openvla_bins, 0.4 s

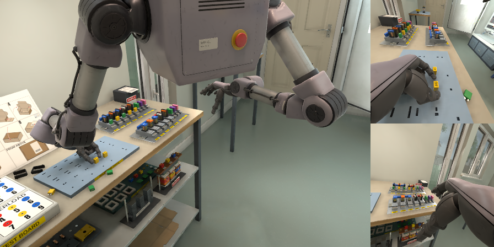R 101 -95 1201, -53 65 54, -31 -74 59, 96, tips 15 -12 123, 26 105 124, 5 106 125, -16 106 122, -40 102 103. L -377 144 1149, 59 80 13, -27 34 -90, 17, tips 15 -24 124, 22 -69 126, 5 -43 73, -11 -40 65, -27 -38 59. Base. Camera 655, -3 -90 -44

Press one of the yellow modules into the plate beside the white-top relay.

128 128 128 128 128 128 255 128 128 128 128 128 128 128 128 128 128 128 128 128 128 128 129 128 128 150 111 166 47 128 128 128 128 128 128 128 128 128 128 128 128 128 128 128 128 128 128
